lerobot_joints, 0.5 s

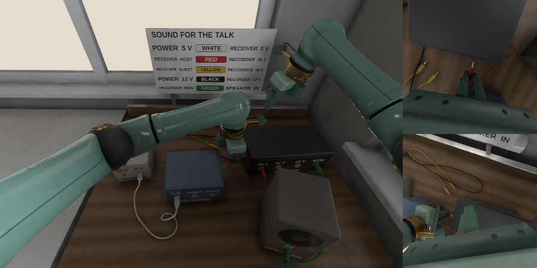R joints 90 9 -57 47 105 -108 21, 676 -82 971, 13 29 -95, 72 -69 -11, 0. L joints 76 7 -72 71 97 -108 21, 556 0 836, 5 -10 -99, -95 -30 -2, 9. Torso joints 274. Base. Head 13 45. Camera 172 18 1312, 69 15 -70, 22 -98 0
{"right_j1.pos": 89.6, "right_j2.pos": 8.9, "right_j3.pos": -57.0, "right_j4.pos": 46.8, "right_j5.pos": 105.2, "right_j6.pos": -108.2, "right_j7.pos": 21.4, "right_grip.pos": 0, "left_j1.pos": 75.6, "left_j2.pos": 7.0, "left_j3.pos": -71.5, "left_j4.pos": 70.7, "left_j5.pos": 97.0, "left_j6.pos": -107.8, "left_j7.pos": 20.5, "left_grip.pos": 8, "t1.pos": 274.1, "forward.pos": 0.0, "left.pos": 0.0, "turn_left.pos": 0.0, "pan.pos": 12.6, "tilt.pos": 44.7}

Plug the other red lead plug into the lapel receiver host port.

{"right_j1.pos": 89.6, "right_j2.pos": 9.0, "right_j3.pos": -57.0, "right_j4.pos": 46.8, "right_j5.pos": 105.2, "right_j6.pos": -108.2, "right_j7.pos": 21.4, "right_grip.pos": 0, "left_j1.pos": 86.7, "left_j2.pos": 7.0, "left_j3.pos": -73.2, "left_j4.pos": 76.6, "left_j5.pos": 107.3, "left_j6.pos": -115.5, "left_j7.pos": 52.2, "left_grip.pos": 0, "t1.pos": 274.2, "forward.pos": 0.1, "left.pos": -0.1, "turn_left.pos": 0.0, "pan.pos": 12.5, "tilt.pos": 44.8}
